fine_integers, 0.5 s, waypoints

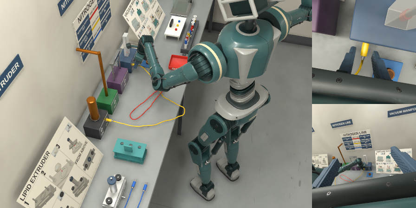R 262 -333 658, 64 76 -7, 76 -64 3, 110. L 584 226 60, 28 19 -94, 58 -82 1, 35. Base. Camera -687 1049 1497, 51 -39 -77, -61 -79 -1
26195,-33295,65787,-17708,-8487,-16691,11000,58368,22636,6007,-28620,-9105,-5064,3476,0,0,0

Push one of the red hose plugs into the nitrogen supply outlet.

26173,-33305,65817,-17704,-8486,-16694,11000,53194,18947,11019,-30557,-2892,-5350,4785,16,8,0
